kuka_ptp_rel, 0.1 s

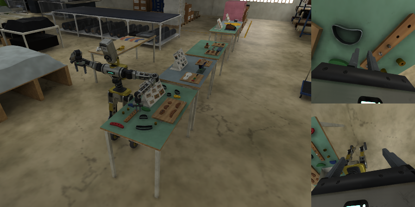R joints 128 47 -85 101 -55 116 -117, 348 -206 450, 0 0 -100, 0 -100 0, 110. L joints 86 105 -110 123 -102 69 45, 248 442 71, 0 0 -100, 42 -91 0, 24. Torso joints 485. Base. Camera 1741 1388 1313, -75 -37 -54, -45 89 1

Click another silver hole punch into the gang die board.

L: PTP_REL {A1 -0.16, A2 -4.65, A3 0.33, A4 -0.22, A5 -0.14, A6 0.21, A7 4.49}
